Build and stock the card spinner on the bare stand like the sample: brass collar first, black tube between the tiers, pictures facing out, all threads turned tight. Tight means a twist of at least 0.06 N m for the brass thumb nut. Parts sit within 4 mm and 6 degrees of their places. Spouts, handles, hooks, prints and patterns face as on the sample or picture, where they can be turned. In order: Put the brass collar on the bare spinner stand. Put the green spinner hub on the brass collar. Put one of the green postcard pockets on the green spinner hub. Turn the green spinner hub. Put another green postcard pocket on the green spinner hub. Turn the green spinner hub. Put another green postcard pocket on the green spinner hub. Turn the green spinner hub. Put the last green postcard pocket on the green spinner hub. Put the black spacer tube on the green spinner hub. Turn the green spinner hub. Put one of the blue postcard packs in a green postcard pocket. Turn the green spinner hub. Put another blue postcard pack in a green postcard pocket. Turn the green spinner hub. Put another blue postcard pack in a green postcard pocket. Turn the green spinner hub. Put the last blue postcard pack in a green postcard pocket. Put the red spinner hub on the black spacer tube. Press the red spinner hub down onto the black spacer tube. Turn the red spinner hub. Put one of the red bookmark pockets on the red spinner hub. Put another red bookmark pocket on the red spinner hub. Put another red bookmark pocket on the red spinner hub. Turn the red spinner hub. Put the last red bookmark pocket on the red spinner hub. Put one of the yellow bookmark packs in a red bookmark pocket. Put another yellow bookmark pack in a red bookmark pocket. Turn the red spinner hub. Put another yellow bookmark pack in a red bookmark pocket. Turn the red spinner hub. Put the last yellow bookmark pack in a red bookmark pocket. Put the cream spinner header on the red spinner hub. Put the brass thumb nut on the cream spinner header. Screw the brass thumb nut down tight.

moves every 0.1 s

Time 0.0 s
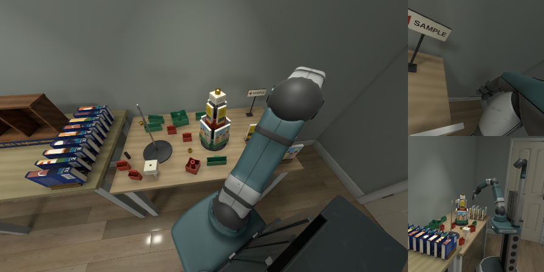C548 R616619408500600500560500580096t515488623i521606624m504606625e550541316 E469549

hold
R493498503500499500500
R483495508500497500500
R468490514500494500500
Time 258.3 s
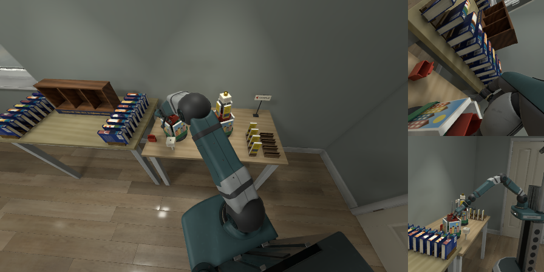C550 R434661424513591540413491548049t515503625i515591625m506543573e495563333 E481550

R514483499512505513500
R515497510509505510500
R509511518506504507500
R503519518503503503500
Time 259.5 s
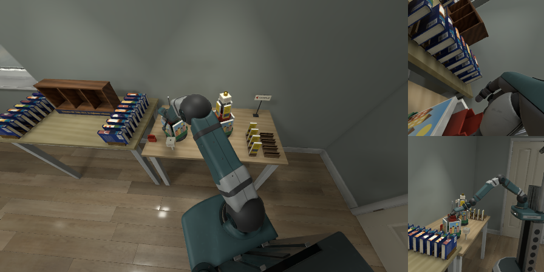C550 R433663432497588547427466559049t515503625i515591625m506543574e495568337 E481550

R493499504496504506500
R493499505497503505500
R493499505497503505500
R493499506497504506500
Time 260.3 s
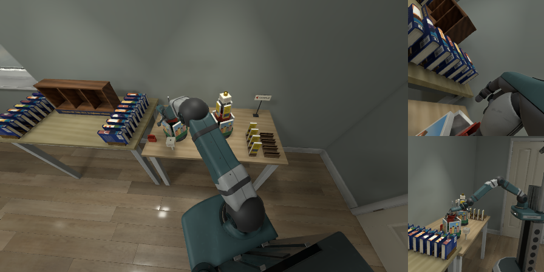C550 R427663437487591538439462570049t515503625i515591625m506543574e494573339 E481550

R496499509497504506500
R497500509497504506500
R497500509497504505500
R498499509497504505500
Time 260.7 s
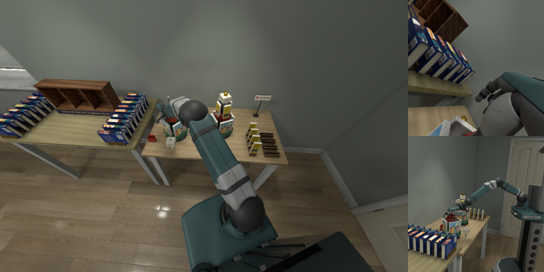C550 R425662440482592534447461575049t515503625i515591625m506543574e493576341 E481550

R498499507497503504500
R493494501
R487487495500499501500
R486485492500498501500
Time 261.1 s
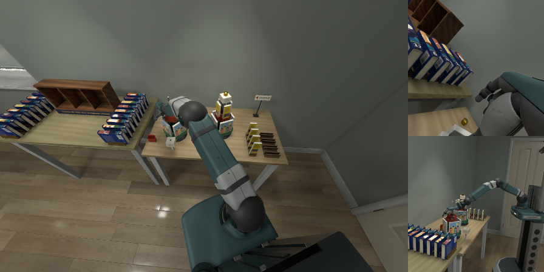C550 R422660441479592532450461577049t515503625i515591625m506543574e492577341 E481550

R488487494500498500500
R492493497
hold
hold
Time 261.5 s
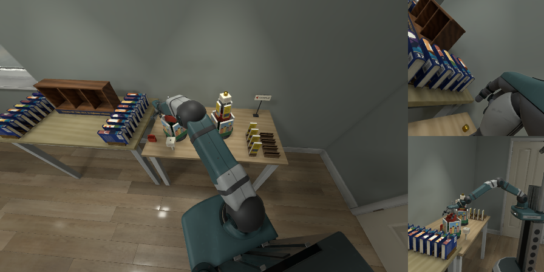C550 R419656439478592532448462576049t515503625i515591625m506543574e492575339 E481550

hold
R500498489500499500500
R500497477500498500500
R500495461500497500500
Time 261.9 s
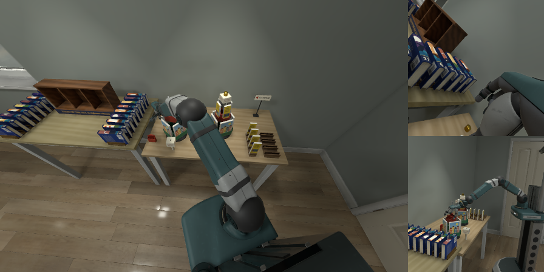C550 R419656433478592532447461575049t515503625i515591625m506543574e492572337 E481550

R500495450500496500500
R501494442500495500500
R502493439500494500500
R502493437500494500500
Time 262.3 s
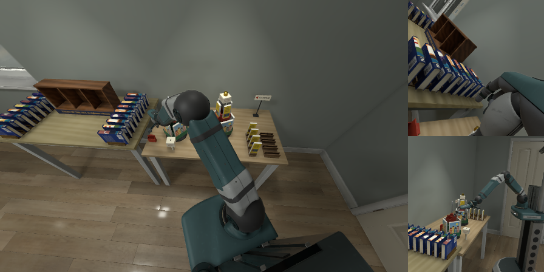C550 R420653409475592531442460571049t515503625i515591625m506543574e494558327 E481550

R502494437499494500500
R503494437499493499500
R503494437499493499500
R503494437499492500500
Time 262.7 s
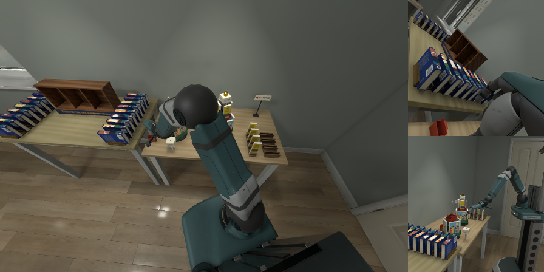C550 R422650383472592528435461565049t515503625i515591625m506543574e498547314 E481550

R502494437499492500500
R502494438500491500500
R502494439500491500500
R502495446499492499500
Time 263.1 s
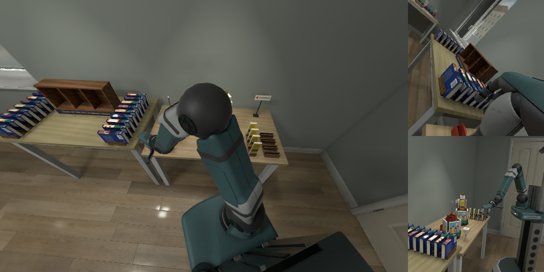C550 R424648358469592525427460556049t515503625i515591625m506543574e503540302 E481550

R501496456499493499500
R500498468499495500500
R500499478499496500500
R499499488
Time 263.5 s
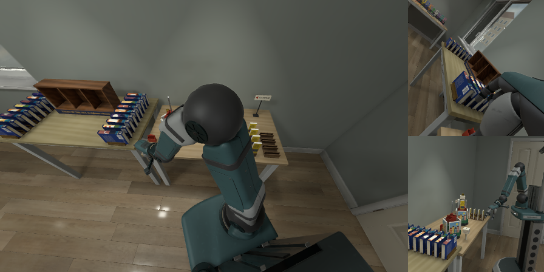C550 R424647346468592522424461551049t515503625i515591625m506543574e506537296 E481550

hold
hold
R500500500
hold
B503500493
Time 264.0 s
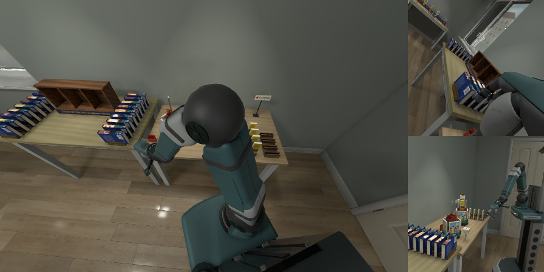C550 R424647346468592522423461551049t515503625i515591625m506543574e506536296 E481550

B509500482
B515500467
R500501503500500500500 B521499454
B526499442
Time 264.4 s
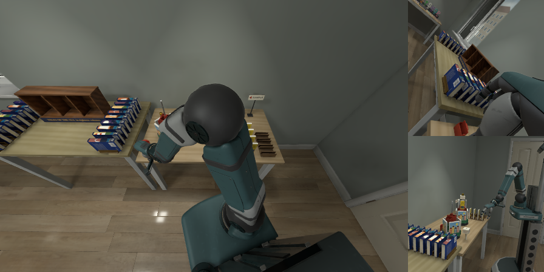C550 R424647346468592522423461551049t515503625i515591625m506543574e506536296 E481550

R501500501 B531498435
B534498428
B536497423
B536497422
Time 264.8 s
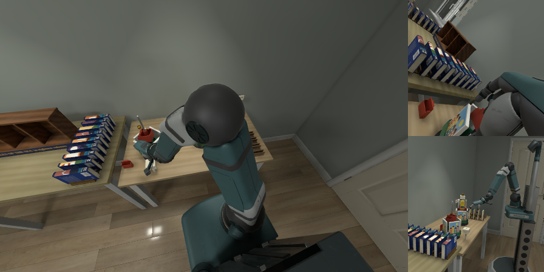C550 R425647346468592522423461551049t515503625i515591625m506543574e507536296 E481550

R501499501 B536497423
B534498427
B532498432
R500500499 B528498439
